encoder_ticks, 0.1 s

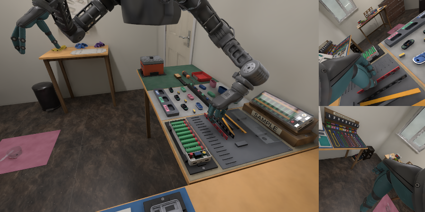R joints 49 18 -50 111 22 -105 54, 529 -36 313, 0 0 -100, 100 0 0, 96, tips 15 -12 123, 21 106 124, 4 106 125, -13 107 122. L joints -53 14 53 107 85 -72 -84, 120 535 44, 1 0 -100, -86 51 0, 12, tips 15 -34 124, 24 -60 125, 6 -60 125, -10 -40 66. Torso joints 455. Base. Camera 659 715 431, -61 -58 -53, -69 73 0
2607,2253,1484,3315,2294,859,2666,96,15,-12,123,21,106,124,4,106,125,-13,107,122,1446,2204,2653,3261,3015,1230,1092,12,15,-34,124,24,-60,125,6,-60,125,-10,-40,66,455,0,0,2048

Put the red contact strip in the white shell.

2607,2254,1484,3315,2294,859,2666,96,15,-12,123,21,106,124,4,106,125,-13,107,122,1454,2208,2641,3241,3008,1235,1085,12,15,-33,125,24,-60,125,6,-61,125,-10,-40,66,455,0,0,2048
